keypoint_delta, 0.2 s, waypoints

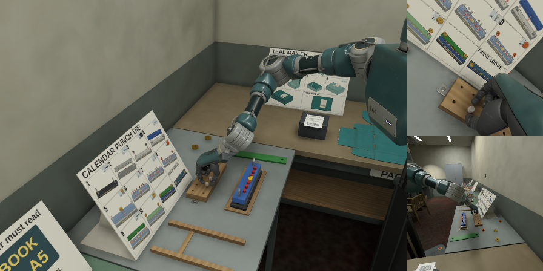R 10 785 1065, 0 100 -1, -93 0 36, 10, tips 15 29 124, 15 64 126, 6 44 74, -10 41 66, -21 39 59. Base. Camera 1632, 0 49 87, 100 0 0

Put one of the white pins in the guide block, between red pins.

R500502500492499503507499498t500505500i501494500m500500500r500500500l500500500
